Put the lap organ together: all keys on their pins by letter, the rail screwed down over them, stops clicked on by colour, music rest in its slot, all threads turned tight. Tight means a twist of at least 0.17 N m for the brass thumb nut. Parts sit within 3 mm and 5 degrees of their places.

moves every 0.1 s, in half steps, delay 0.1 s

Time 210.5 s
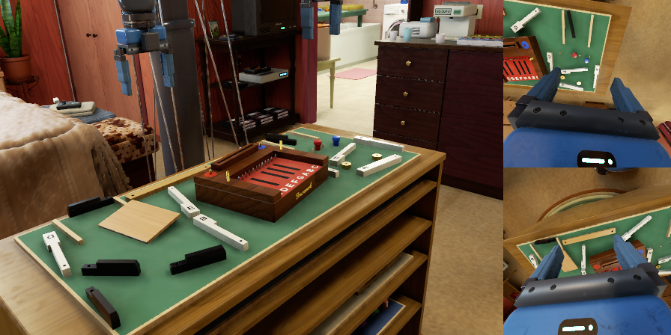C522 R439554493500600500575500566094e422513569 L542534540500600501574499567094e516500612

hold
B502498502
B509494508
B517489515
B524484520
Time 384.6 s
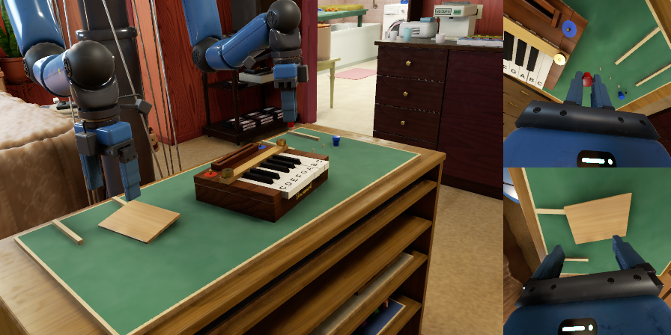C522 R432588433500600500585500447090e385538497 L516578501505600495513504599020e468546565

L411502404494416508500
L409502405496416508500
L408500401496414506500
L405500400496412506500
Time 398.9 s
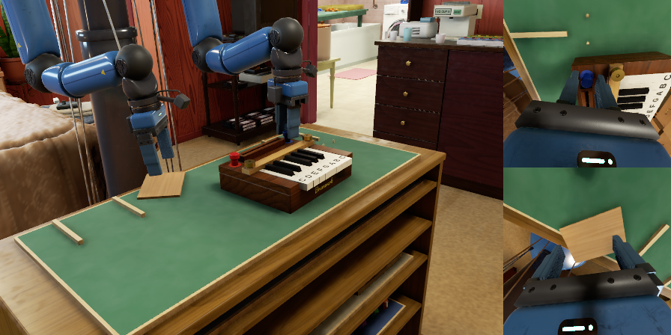C522 R444595481516599500495501400090e368547525 L517587504500600500556500417033e468546565

R484496510481444454500 L500498500
R484496510477446453460 L500496500
R486496509471448453460 L500482500
R486494509467450454463 L502470499
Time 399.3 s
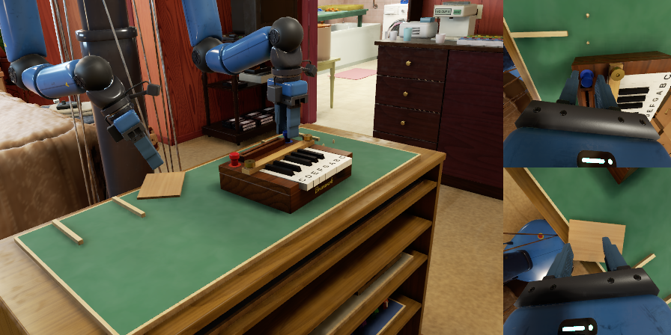C522 R440594483549587502534482408050e353547537 L517587504500600500556500417033e468546564

R484492508462454454500 L508472499498498501500
R482492509461458455500 L518480498498494501500
R482492510459462455500 L539490497496486506500
R484492510454464455500 L560496496493480509500
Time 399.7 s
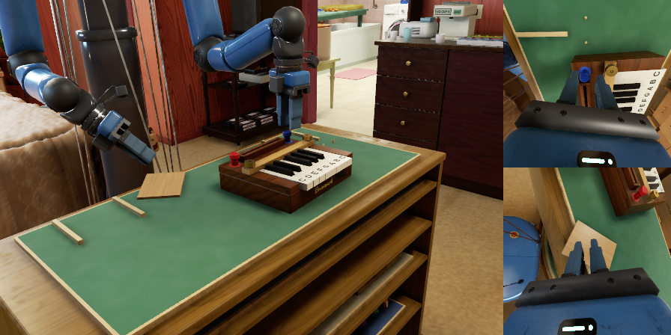C522 R437592485576565503550445433013e348545549 L519581504499600499557499418033e470546563

R484494508452470453500 L572500494491476510500
R482496509450474454500 L573500491491476510476
R482510509449478457500 L561506491493480509500
R482528509449484459500 L540516494496486506500
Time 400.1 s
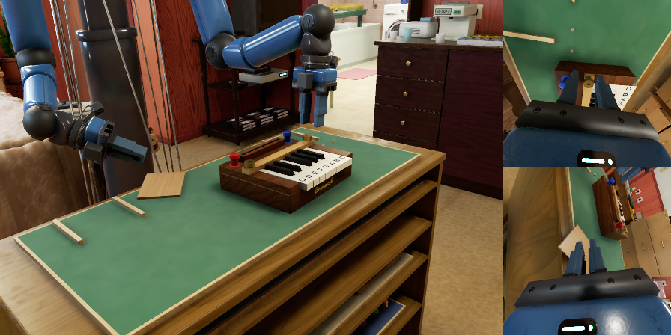C522 R433591487593537504536412469013e351543555 L533581502493599492570499429033e479543558

R485542505461490467500 L518536498
R491550503476494479500 L504556499500498500500
R496542501486496490500 L497564499
R498524501 L497562497
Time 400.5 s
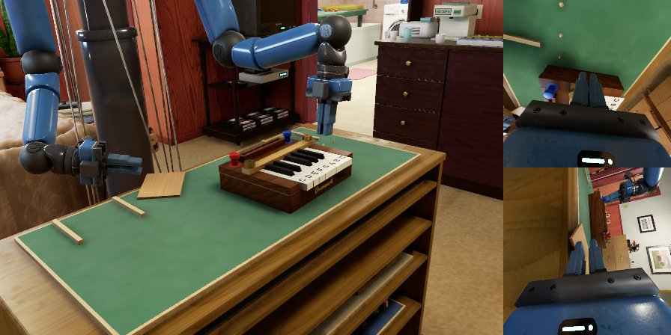C522 R430599488599514505514401498013e356545549 L539589501490599490575501434007e483542557

L497544497
R500502500 L497520497
L493506492
L486500486
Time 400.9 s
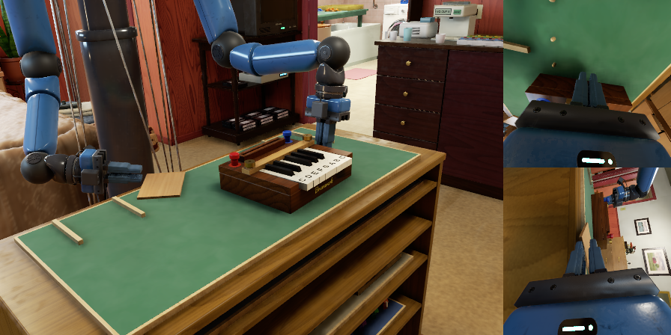C522 R430602488599513505513401501013e356546547 L538598501490599490575500434007e482542557

L483498483
L483498483
L479500478498500501500
L475500471
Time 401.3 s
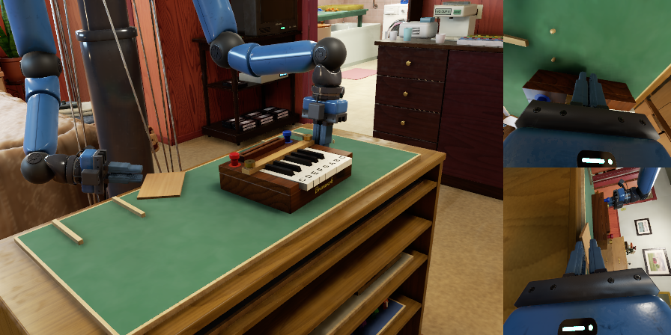C522 R430602488599513505513401501013e357546547 L536598499491599491575500434007e481542557

L472498468
L472498468
L475498471
L476498474
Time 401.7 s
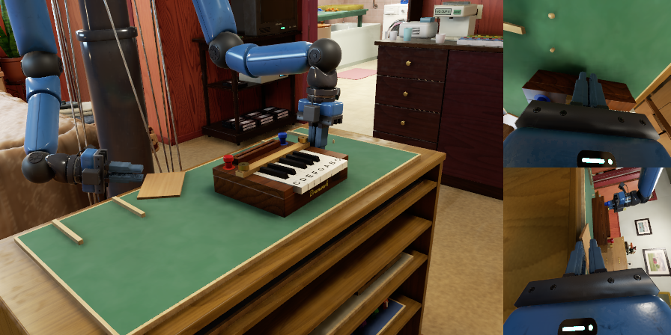C522 R430602488599514505513401501013e357546547 L533598495492599491575500434007e480542556

L482498479
hold
L489498487
hold
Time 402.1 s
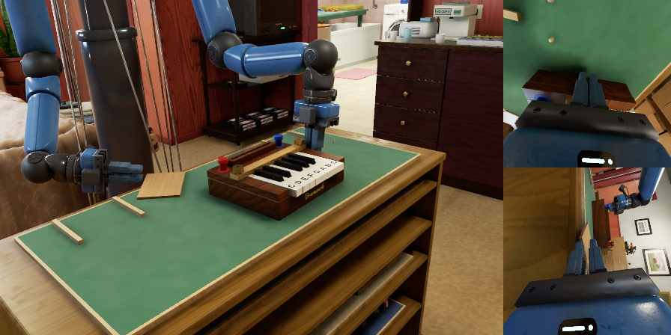C522 R430602488599514505514401501013e356546547 L531598492492599491575500434007e479542555

hold
R497500499
hold
R497502497
hold
hold
R497500499
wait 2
R499502498 L493500492
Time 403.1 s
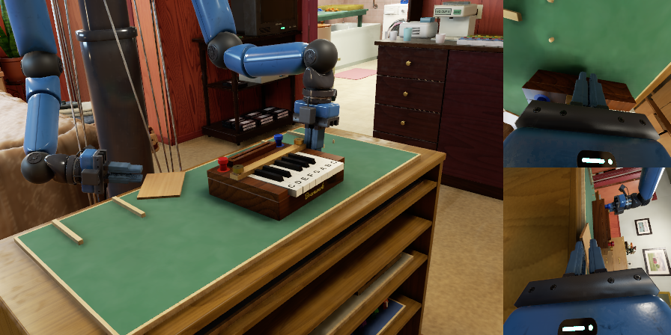C522 R430602488599514505514401501013e357546547 L531598492492599491575500434007e479542555

R501504497 L497500497
R503508497 L503498503
R506510500 L507494508
R507506502 L507480508
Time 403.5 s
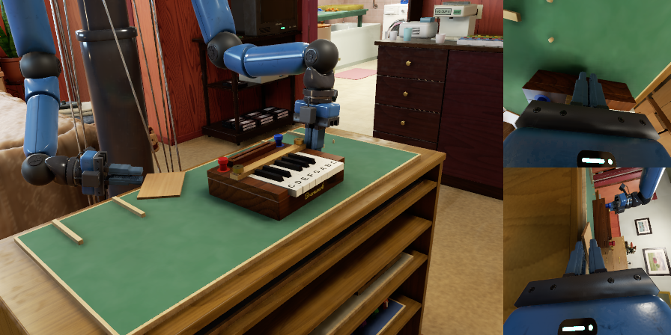C522 R430604488599513505513401501013e356546546 L531598492491599490575500433007e479542555

R507502502 L504462505
R511500502 L503444501
R520500502500500500488 L500434500
R517502500 L500444500
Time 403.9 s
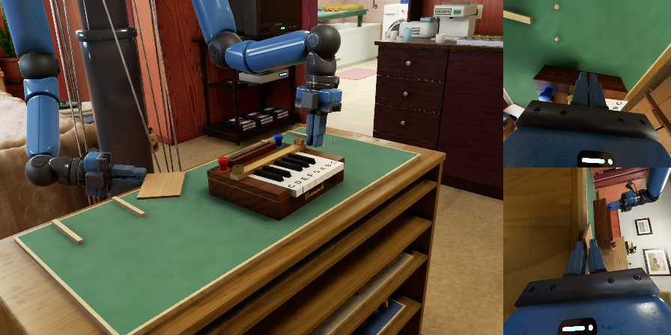C522 R432604488599513505513401501013e356546545 L532589493491599489575500434007e480542555

L499464498
R502502499 L497484486502500499500
R500504500 L495496468
L490500436505500496500
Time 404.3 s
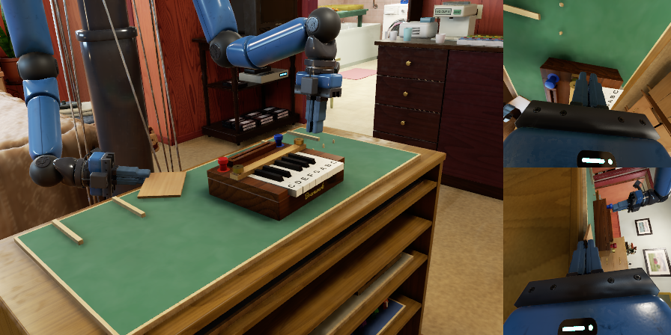C522 R434604488599513505513401501005e356546544 L532582491491599490575500434007e481541554

L481500405508500493500
L476500383510500492500
L476500377510500492500
L479504393507500491500
